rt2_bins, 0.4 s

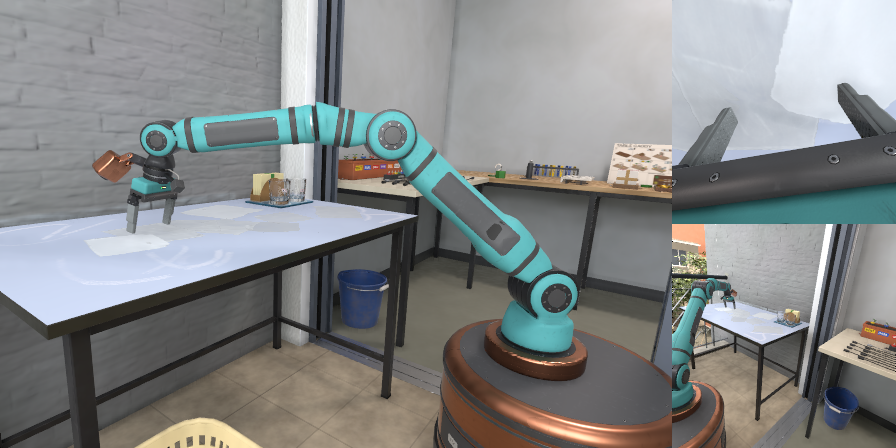R 954 555 785, 25 4 -97, -17 99 -1, 107. Base. Camera 30 1199 1015, 49 -85 -20, -86 -51 4

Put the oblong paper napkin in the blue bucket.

0 128 128 115 128 128 128 7 128 128 128
